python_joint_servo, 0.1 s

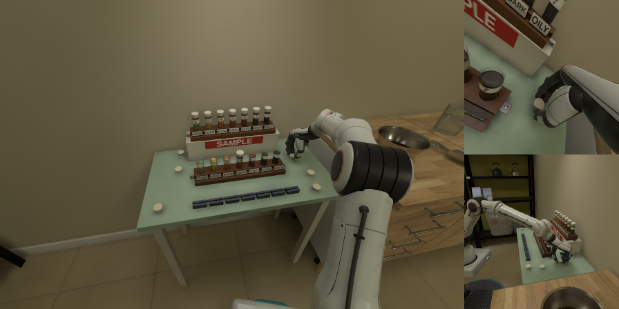R joints 11 35 75 15 46 -57, 804 -56 25, -1 0 -100, 95 31 -1, 27, tips 21 40 176, 33 90 178, 9 89 178, -14 57 93, -30 56 84. Torso joints 355. Base. Head 7 38. Camera 28 167 614, 78 10 -62, 13 -99 0
arm.servo_j([0.186, 0.615, 1.306, 0.256, 0.811, -0.998])
arm.gripper.move(0.027)
arm.move_thumb(0.021, 0.040, 0.176)
arm.move_index(0.033, 0.090, 0.178)
arm.move_middle(0.009, 0.089, 0.178)
arm.move_ring(-0.014, 0.057, 0.093)
arm.move_little(-0.030, 0.056, 0.084)
torso.move(0.355)
base.move(0.000, 0.000, 0.000)
head.move(0.131, 0.669)

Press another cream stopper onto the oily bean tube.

arm.servo_j([0.185, 0.613, 1.305, 0.254, 0.814, -0.996])
arm.gripper.move(0.011)
arm.move_thumb(0.024, 0.064, 0.170)
arm.move_index(0.032, 0.079, 0.175)
arm.move_middle(0.008, 0.080, 0.174)
arm.move_ring(-0.014, 0.057, 0.090)
arm.move_little(-0.030, 0.056, 0.080)
